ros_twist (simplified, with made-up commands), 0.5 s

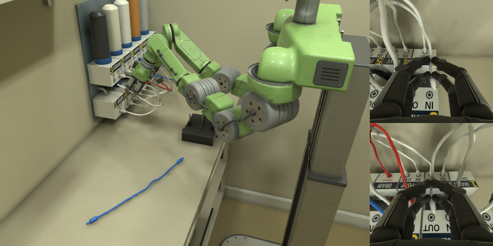R 671 -320 1030, 50 0 -87, -1 100 0, 0, tips 18 -7 148, 18 7 147, -18 8 148, -18 -8 148. L 669 -166 1030, 50 1 -87, -1 100 0, 1, tips 18 7 147, 18 -10 148, -18 -7 148, -18 8 147. Base. Camera 62 1002 1691, 25 -81 -54, -95 -31 1

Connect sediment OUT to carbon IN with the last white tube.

right_twist: {linear: {x: 0.001, y: -0.001, z: -0.001}, angular: {x: 0.00, y: 0.00, z: 0.00}}
right_gripper: {position: 0.000}
right_thumb: {thumb_x: 0.000, thumb_y: 0.000, thumb_z: 0.000}
right_index: {index_x: 0.000, index_y: 0.000, index_z: 0.000}
right_middle: {middle_x: 0.000, middle_y: 0.000, middle_z: 0.000}
right_ring: {ring_x: 0.000, ring_y: 0.000, ring_z: 0.000}
left_twist: {linear: {x: 0.050, y: -0.023, z: 0.024}, angular: {x: 0.00, y: 0.00, z: 0.00}}
left_gripper: {position: 0.000}
left_thumb: {thumb_x: 0.000, thumb_y: 0.000, thumb_z: 0.000}
left_index: {index_x: 0.000, index_y: 0.000, index_z: 0.000}
left_middle: {middle_x: 0.000, middle_y: 0.000, middle_z: 0.000}
left_ring: {ring_x: 0.000, ring_y: 0.000, ring_z: 0.000}
cmd_vel: {linear: {x: 0.000, y: 0.000}, angular: {z: 0.000}}
